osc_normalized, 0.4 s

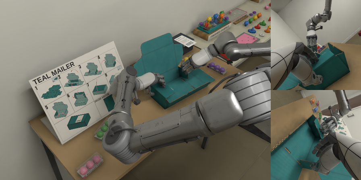R 589 -116 90, 54 5 -84, -1 100 5, 25, tips 15 29 133, 24 71 135, 6 70 135, -12 71 131. L 578 96 72, 7 -53 -85, 1 85 -53, 46, tips 14 -20 134, 25 -82 136, 6 -82 136, -11 -81 132. Base. Camera -121 698 916, 61 -41 -68, -56 -83 0

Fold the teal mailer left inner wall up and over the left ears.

[0.012, -0.034, 0.104, 0.008, 0.324, -0.296, 0.03, -0.014, -0.086, 0.005, 0.005, 0.092, 0.001, 0.000, 0.088, -0.001, 0.006, 0.088, 0.002, 0.000, 0.000, 0.000, 0.000, 0.000, 0.000, 0.18, 0.000, 0.000, 0.000, 0.000, 0.006, -0.005, 0.000, 0.014, -0.004, 0.000, 0.000, 0.000, 0.000, 0.000, 0.000]
